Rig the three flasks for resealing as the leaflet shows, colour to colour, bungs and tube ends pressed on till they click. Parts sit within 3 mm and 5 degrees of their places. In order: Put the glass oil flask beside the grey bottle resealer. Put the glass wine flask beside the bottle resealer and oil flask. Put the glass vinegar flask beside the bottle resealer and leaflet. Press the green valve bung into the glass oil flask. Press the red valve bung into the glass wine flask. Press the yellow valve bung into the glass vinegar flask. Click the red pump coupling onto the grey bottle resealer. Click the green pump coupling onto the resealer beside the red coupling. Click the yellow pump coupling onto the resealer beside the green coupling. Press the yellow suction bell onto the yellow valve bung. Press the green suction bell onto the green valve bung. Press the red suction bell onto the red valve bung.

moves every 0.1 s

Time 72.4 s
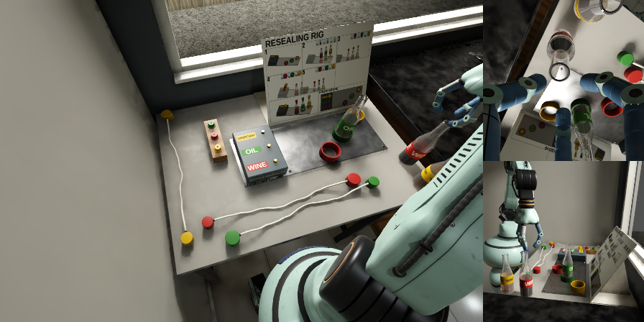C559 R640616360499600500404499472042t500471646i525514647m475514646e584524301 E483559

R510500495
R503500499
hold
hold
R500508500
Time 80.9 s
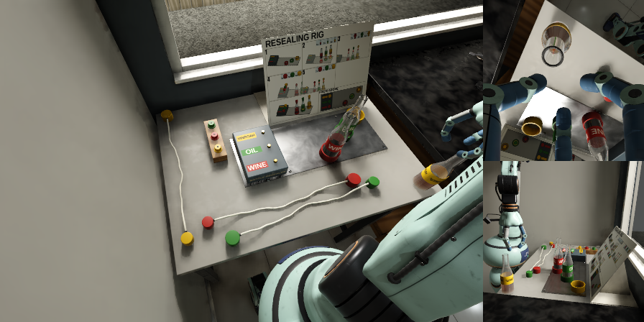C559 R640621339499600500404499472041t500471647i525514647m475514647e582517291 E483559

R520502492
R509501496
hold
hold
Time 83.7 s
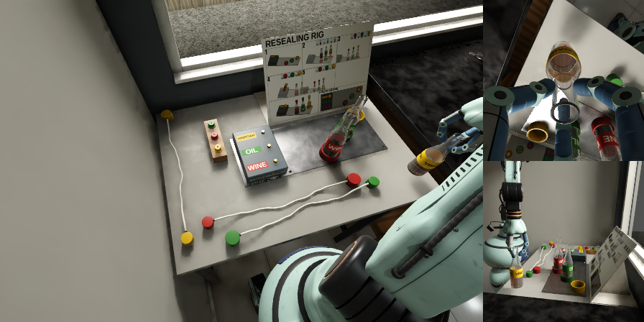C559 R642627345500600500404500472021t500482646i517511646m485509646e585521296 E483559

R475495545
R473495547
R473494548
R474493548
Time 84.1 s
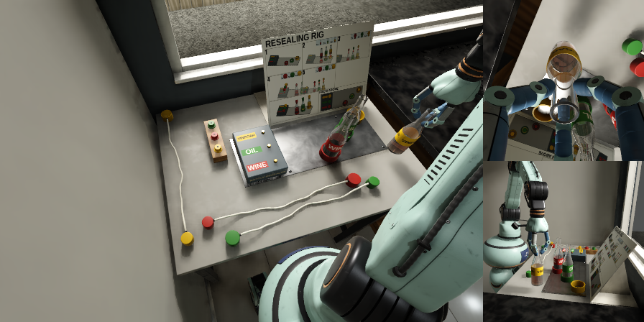C559 R631625365500600500404500472021t500482646i517510646m485509646e581525305 E483559

R474492547
R474493546
R473494547
R474495546
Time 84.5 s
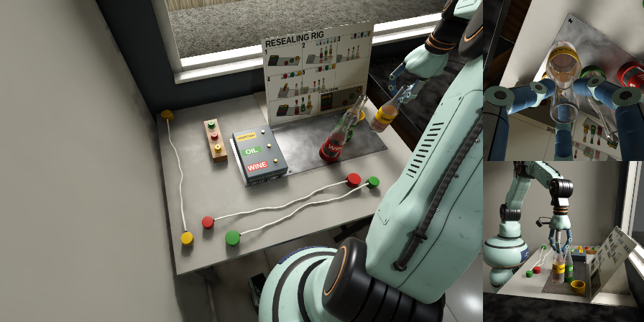C559 R618622388500600499404500472021t500482646i517510646m485509646e578531315 E483559

R476497543
R479499538
R482501531
R488501521
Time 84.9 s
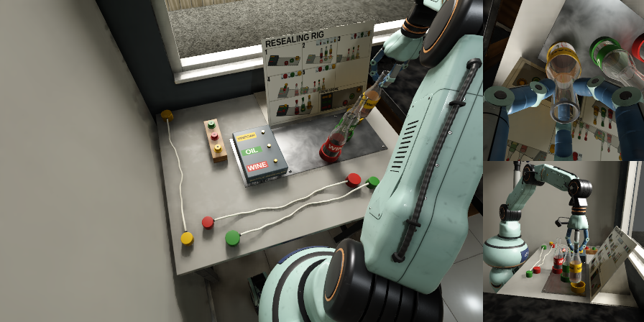C559 R610622402500600499404500472021t500482646i517510646m485509646e575541324 E483559

R492501514
R496501507
hold
hold
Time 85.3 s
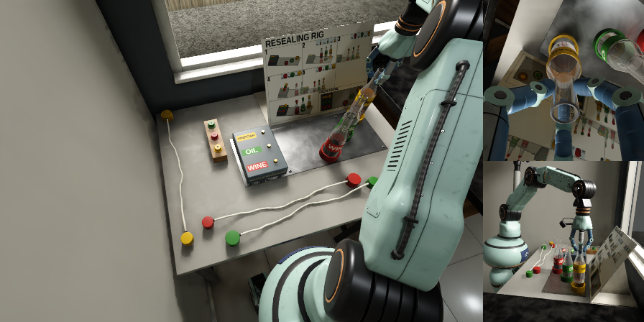C559 R608623406500600500404500472021t500482646i517510646m485509646e575544327 E483559

hold
hold
R499504500t500512495i485489492
R499509500
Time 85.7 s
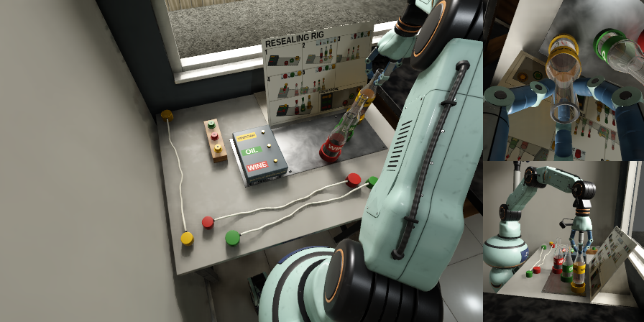C559 R608624406500600500404500472021t500482646i517510646m485509646e575544327 E483559

R499512499
R500512499
R501513500
R501514500
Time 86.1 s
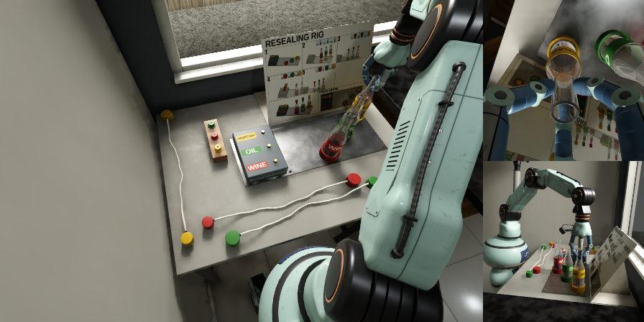C559 R608631406500600500404500472021t500481646i517510646m486508646e575545328 E483559

R501513500
R500510500
R500505500
R500501500
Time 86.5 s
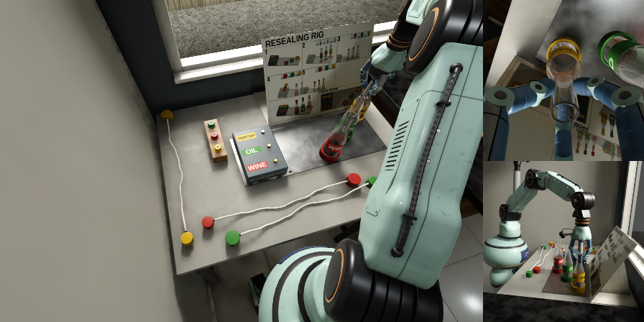C559 R608634406500600500404500472021t500481646i517510646m486508646e576547329 E483559

R500501500
hold
R500501500t500509496i488492494m511494495
Rt500503498i496497498m504498498
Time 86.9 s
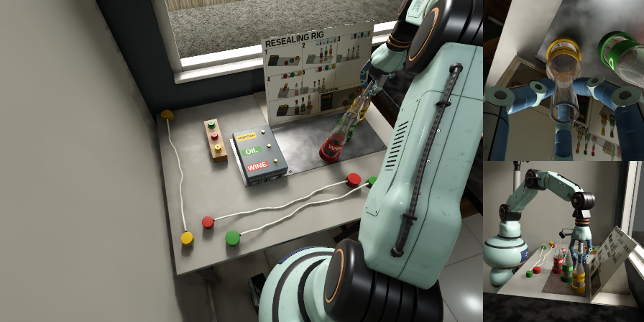C559 R608634406500600500404500472021t500481646i517510646m485509646e576547329 E483559

R500500500t500499500i501500500m499501500
Rt500497500i503502500m497502500
Rt500495500i504502500m496502500
Rt500491500i508505500m491505500
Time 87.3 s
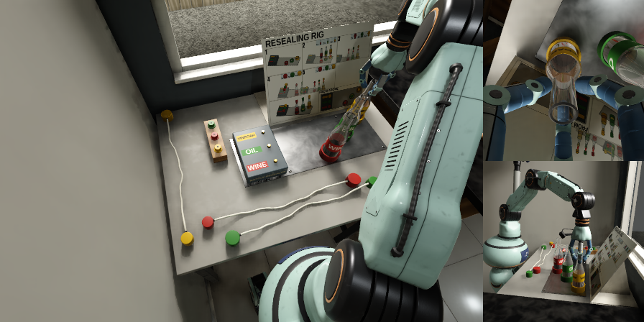C559 R608634406500600500404500472028t500478647i520511646m483510646e576547329 E483559

Rt500493500i505503500m493504500
Rt500497500
R500498500
R500491500
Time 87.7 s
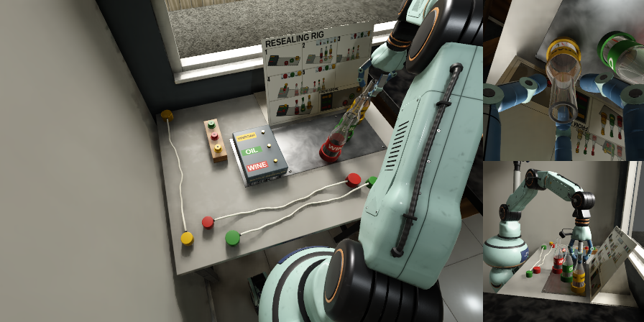C559 R608633406500600500404500472041t500472647i525514646m476514646e576547329 E483559

R500483500
R500477500
R497475500500501500500
R485479499500502500500t500504499i495497499m504498499
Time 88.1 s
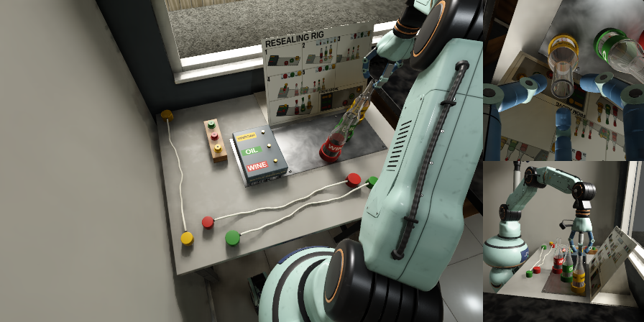C559 R607624406500600500404500473040t500472647i525514646m476514646e575544327 E483559

R471487497500503500500t500502500i498499500m501499500
R458495496500504500500t500505498i494497498m505497498
R450501496500505500500t500499500i501500500m499501500
R446505495499506500500t500499501i501501501m499501501
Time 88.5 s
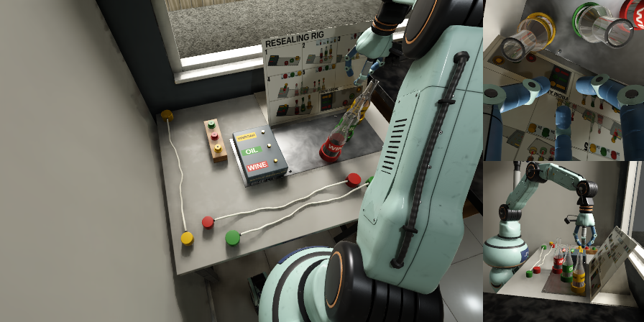C559 R591622404500600501402500478032t500475645i521512645m479512645e566536324 E483559

R444507495499506500500
R445509495500506501500
R445510495500506501500
R447512495500505501500
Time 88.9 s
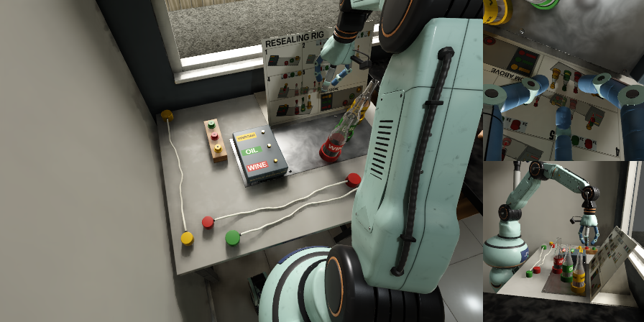C559 R564626402500600500401500488037t500474647i523513647m477514647e555532322 E483559

R447513495500505500500
R447514495500506500500
R447515495500506501500
R447516494500506501500
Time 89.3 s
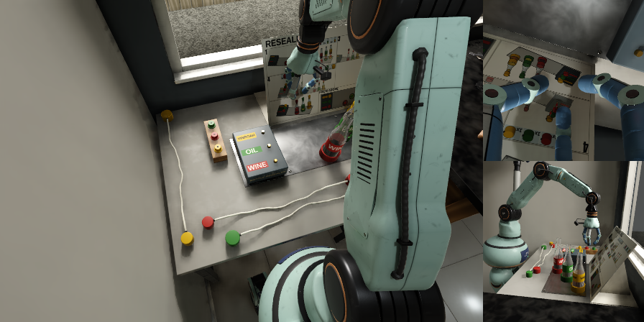C559 R541633399500600500400500497037t500474647i523513647m477514647e545531321 E483559

R448517495500506501500
R448517495500505501500
R448516495500505500500
R448515495500506500500
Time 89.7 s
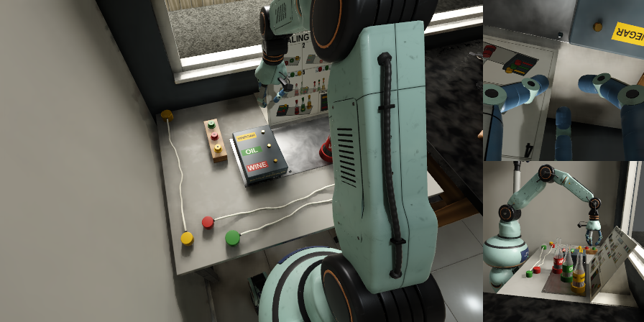C559 R520639397501600500400501504037t500474647i523513647m477514647e534534322 E483559

R448515495500506501500
R447515495501506501500
R448514495501505501500
R447514495500505501500
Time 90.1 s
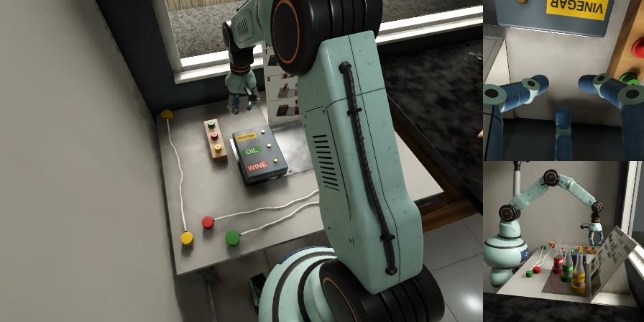C559 R497645395500600500401500513037t500474647i523513647m477514647e523539324 E483559

R448515495500506501500
R450514495500506500500
R453513495500505500500
R465510497500503501500
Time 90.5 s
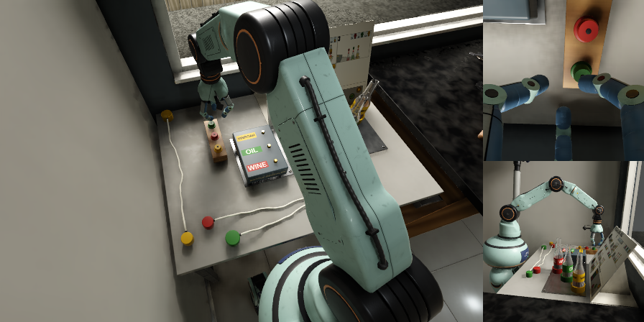C559 R474652392501600500402501522037t500474647i523513647m477514647e512547325 E483559

R477507498500502501500
R489503499
hold
hold
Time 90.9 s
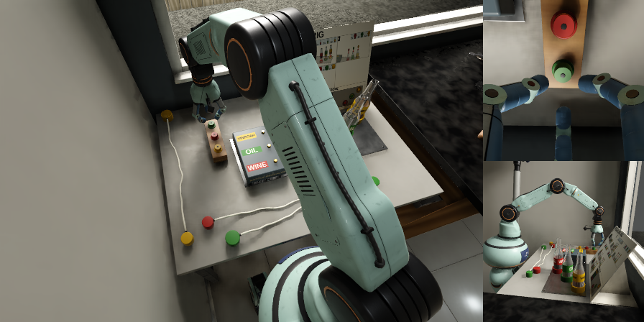C559 R469653391500600499403500523037t500474647i523513647m477514647e508550325 E483559

hold
R501504498
R502509495
R502514494
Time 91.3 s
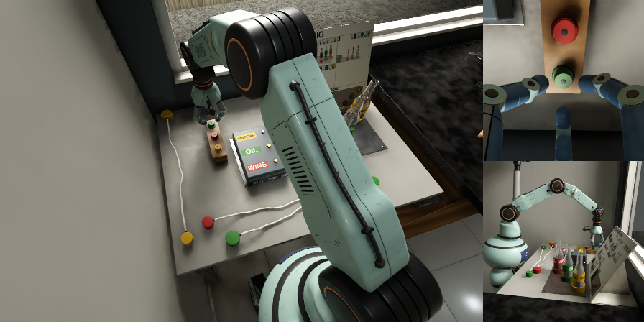C559 R470655390500600500403500523037t500474647i523513647m477514647e509550325 E483559

R502516496t500506500i495497500m504498500
R501516498
R501513499t500506500i495497500m504497500
Rt500506500i495497500m504497500
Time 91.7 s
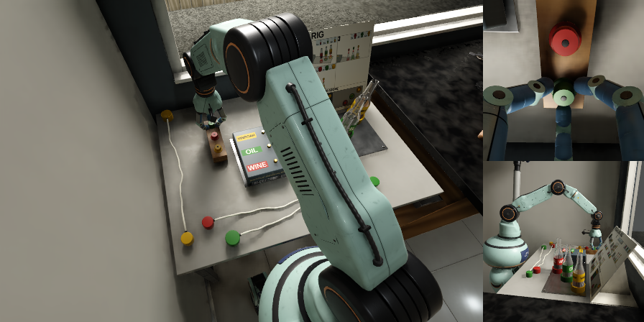C559 R470662389500600499403500523026t500480647i518511647m481511647e508552326 E483559

R500502500t500506500i495497500m504497500
Rt500500499i500499500m504498500
Rt500499499m505498500
R500501500t500503499i498498499m501500500
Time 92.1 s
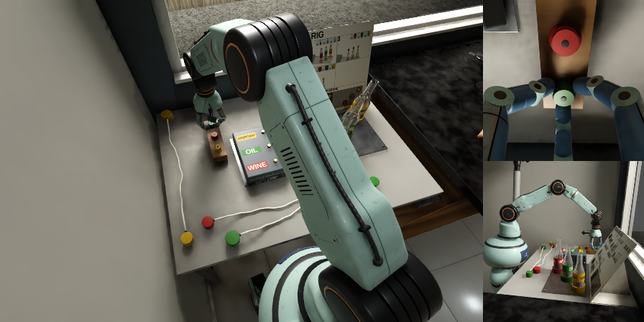C559 R470662389500600500403500523022t500480647i518510647m484509647e508552327 E483559

R500495500t500508498i493496497m504498498
R500488500t500509497i490495496m506497496
R500481500m507496496
R502479500i491494496
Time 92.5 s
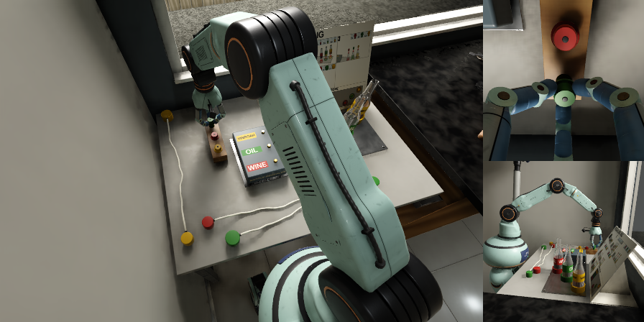C559 R470656389500600500403500523019t500484647i516510647m484509646e509550325 E483559

R512478500
R524476499
R537477498
R547479498m508496496
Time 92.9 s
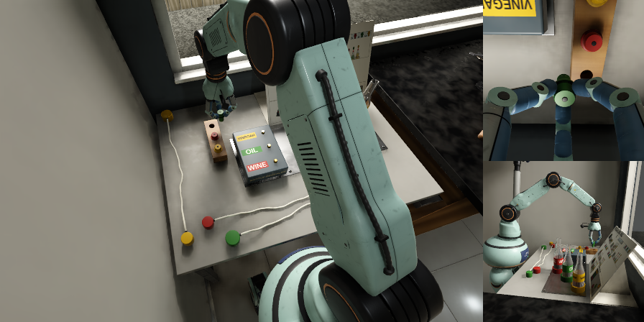C559 R483646389500600500403500523019t500484647i516510647m484509646e515541322 E483559

R551481497t500507497i491493495
R553482497
R553483498
R552483498
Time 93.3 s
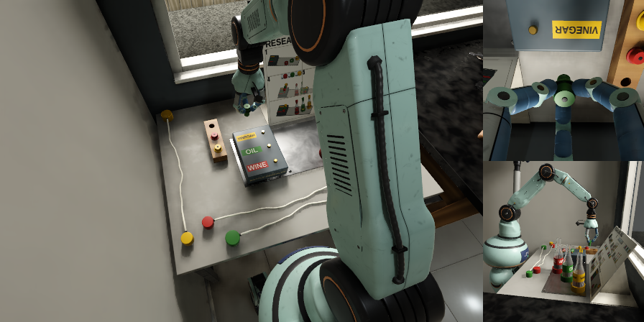C559 R503639388499600500403499523019t500484647i515510647m485508646e527531318 E483559

R551483498
R552482497
R551482497
R551481498
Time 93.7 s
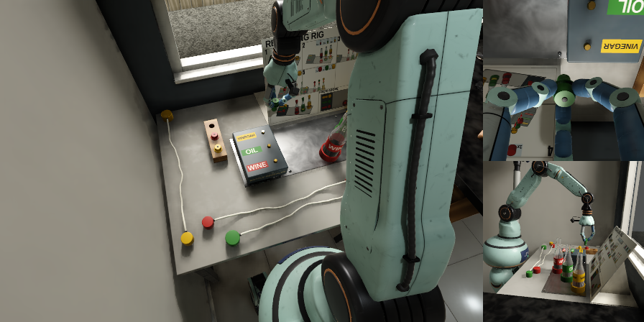C559 R528631387499600500403499523019t500484647i515510647m485508646e538525313 E483559

R551482498
R551482498
R551482498
R551482498
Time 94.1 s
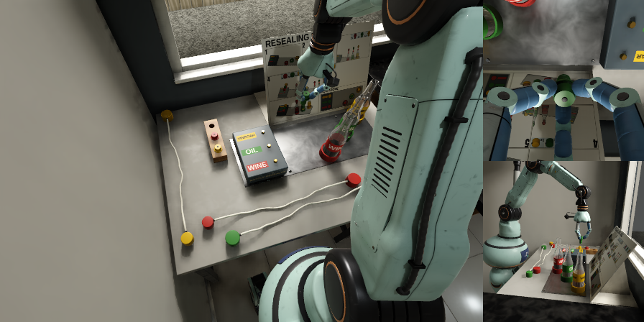C559 R551623386499600500403499523019t500484647i515510647m485508646e547521309 E483559

R552482498
R551482498
R552482498
R551484497
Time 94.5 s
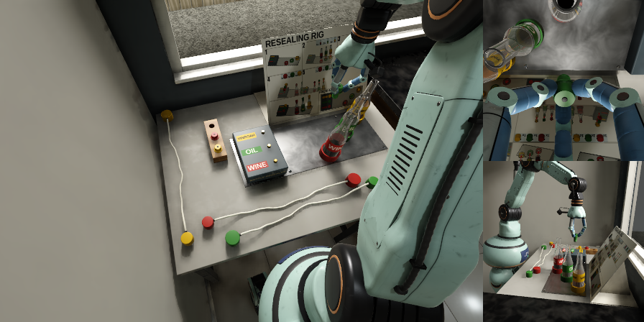C559 R573615386499600500403499523019t500484647i515510647m485508646e555519307 E483559

R550485497i492492496
R546486498
R535489499
R523493499
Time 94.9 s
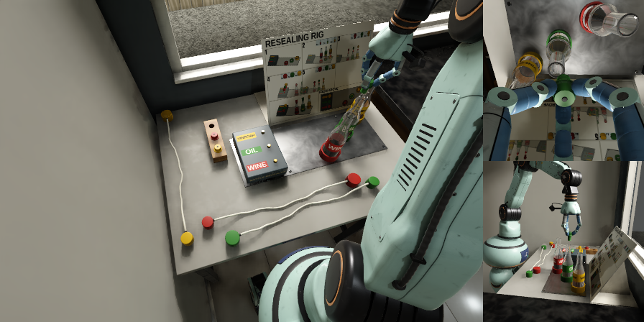C559 R590609385499600500403499523018t500484647i515510647m485508646e562520307 E483559

R511497500
R503499500
hold
hold
R499506500t500510495i487490492m512494494
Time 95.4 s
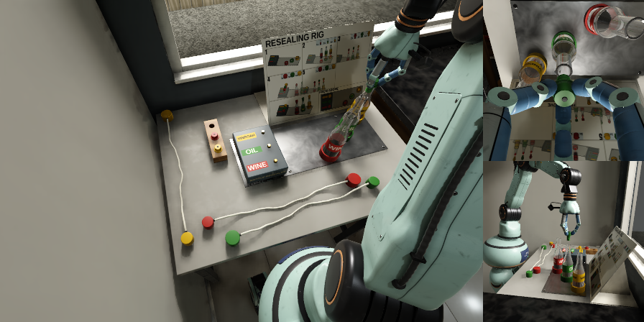C559 R592609385500600500403500523018t500484647i515510647m485508646e563521307 E483559

R499513500t500513494i484488490m515492492
R499515500
R500514500
R500514500t500513494m515492492
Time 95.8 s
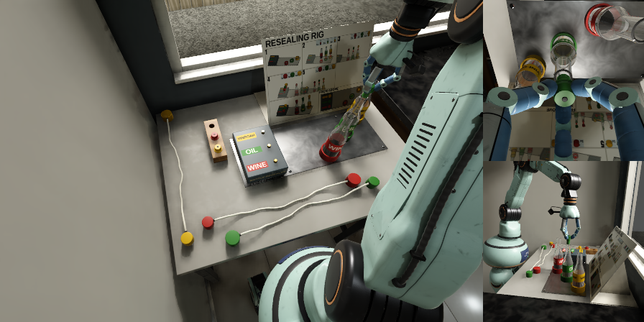C559 R592615385500600500403500523018t500484646i515509646m485508646e563522308 E483559

R500514500
R500514500
R500514500
R500512500
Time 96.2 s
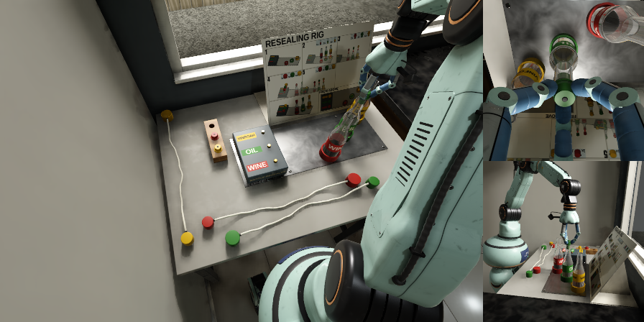C559 R592621385500600500403500523018t500484646i515509646m485508646e564523310 E483559

R500510501
R500513500
R500515500i484490491
R500515500
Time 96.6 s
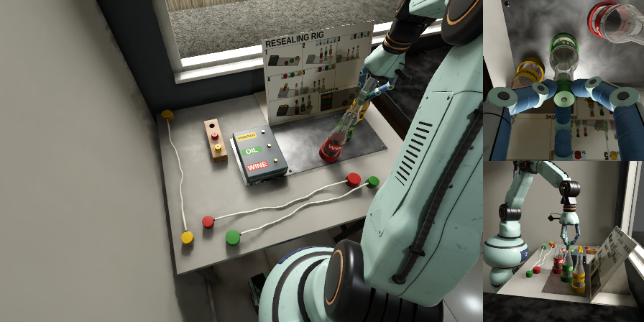C559 R592622385500600501403500523017t500484646i515509645m485508646e565523311 E483559

hold
hold
R500509500
R500503500
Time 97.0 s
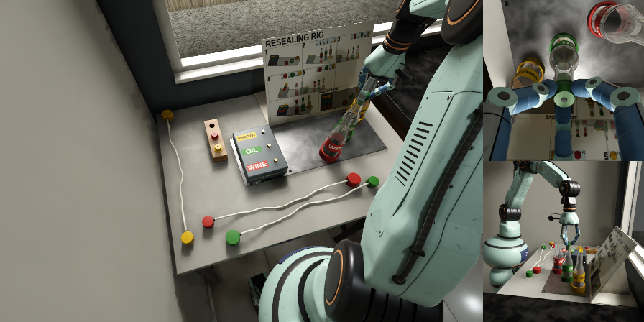C559 R592622385500600501403500523017t500484646i515509645m485508646e564523311 E483559

R500498500
R500493500
R500492501
hold
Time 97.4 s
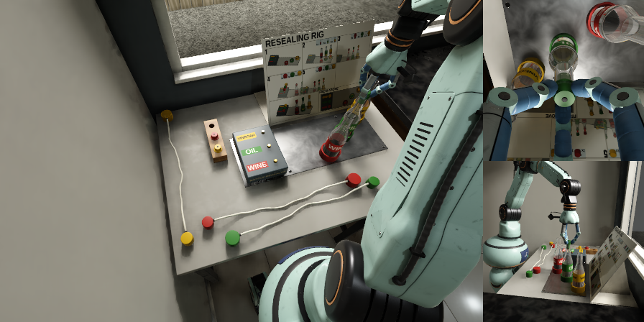C559 R592620385500600500403500523018t500484646i515509646m485508646e564523310 E483559

R500499500
hold
hold
R500501500
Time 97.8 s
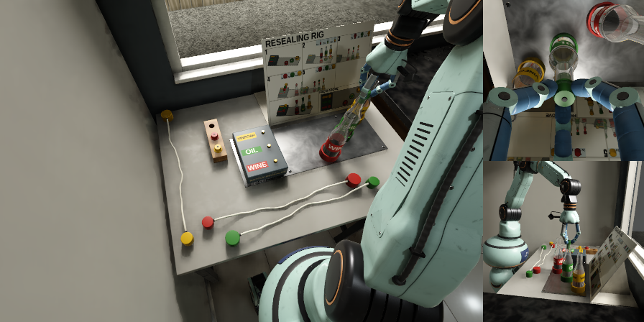C559 R592620385500600500403500523018t500484646i515509646m485508646e564523310 E483559

R500504500
R500505500
R500504500t500510496i487492494m512494494
R500501499t500503498i496497498m504498498
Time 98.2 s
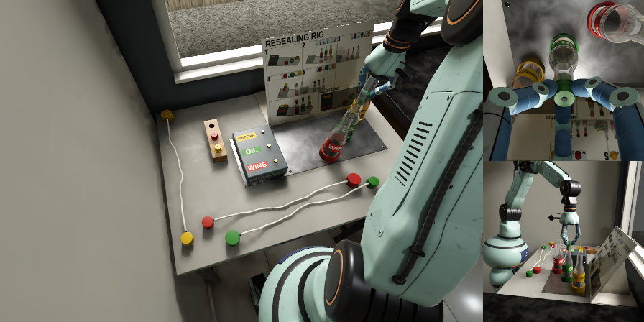C559 R592621385500600500403500523018t500484647i515509646m485508646e564523310 E483559

R500500499t500499500i501501500m499501500
Rt500497500i503502500m497502500
Rt500496500i504503500m496503500
Rt500490500i508505500m493505500
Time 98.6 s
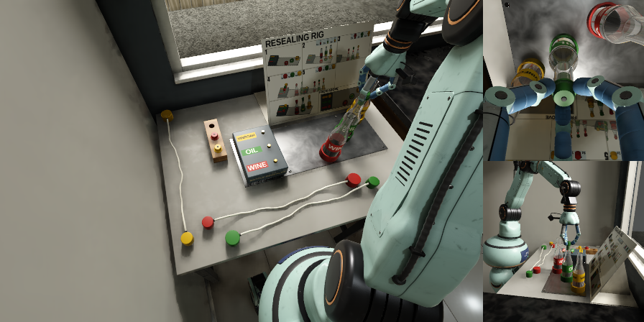C559 R592621385500600500403500523025t500480647i518511646m482510646e564523310 E483559

Rt500490499i505503500m495503500
Rt500495499
R500498500
R500492500t500502500
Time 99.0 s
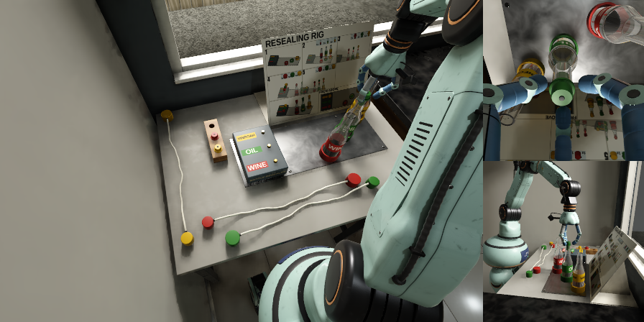C559 R592621385500600500403500523038t500472646i523514646m477513646e564523310 E483559

R498486500
R491484499t500501501
R481487498
R467494497
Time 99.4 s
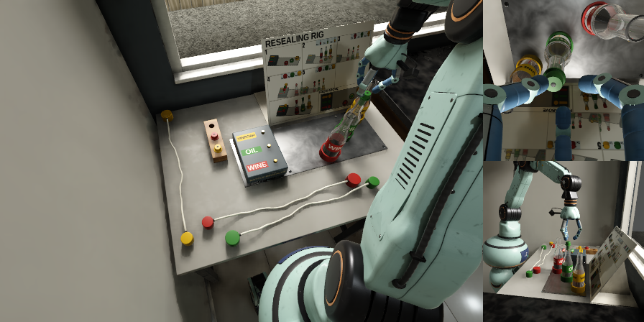C559 R589615384500600500403500523037t500474647i523514646m477513646e561521307 E483559

R455501496
R449506496
R448510495
R447513496
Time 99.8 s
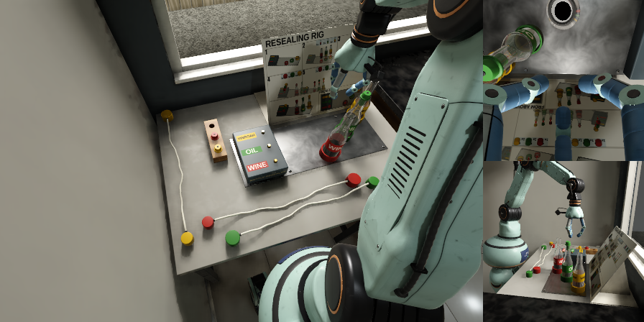C559 R567617382501600500403501523037t500474647i523514646m477513646e553518304 E483559

R448515496
R448517496
R449518497
R450520497
